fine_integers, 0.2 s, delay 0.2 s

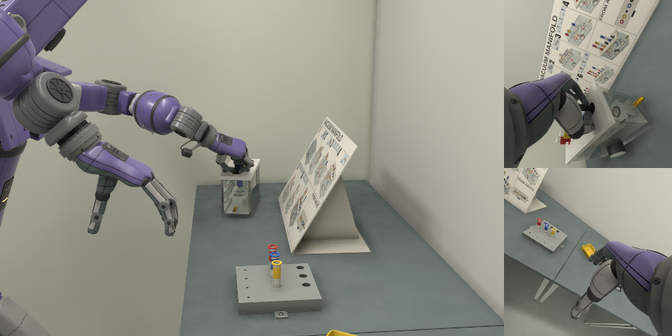R 359 -324 240, 0 0 -100, 100 0 0, 96, tips 15 -12 123, 21 106 124, 4 106 125, -13 107 122. L 546 384 125, 20 49 -85, -97 20 -11, 4, tips 17 -33 106, 18 -60 108, 7 -43 66, -10 -41 61. Base. Camera 504 -1114 537, 5 96 -26, 100 -6 -2
35926,-32406,24018,22210,22219,44,9600,1494,-1204,12306,2111,10564,12424,395,10632,12533,-1255,10668,12163,54624,38363,12511,-16874,20077,3534,352,1670,-3298,10585,1840,-6022,10790,712,-4278,6624,-983,-4109,6103,0,0,0

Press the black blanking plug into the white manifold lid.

36168,-32266,23998,22213,22221,3,9600,1492,-1200,12307,2112,10562,12425,393,10631,12533,-1256,10666,12164,54372,38518,10805,-16890,20194,3801,990,2012,-2741,10778,1740,-6422,10790,637,-4306,7840,-983,-4059,6303,2,0,-1
